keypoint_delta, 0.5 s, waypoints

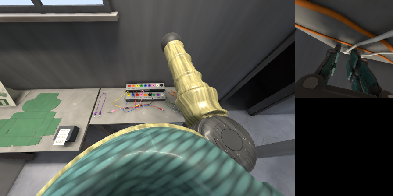R 414 805 610, 41 46 78, -88 0 47, 26. Base. Head -30 54. Camera 836, 0 81 58, 100 0 0

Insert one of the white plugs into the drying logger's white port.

R500503501492501503506501495 E501499
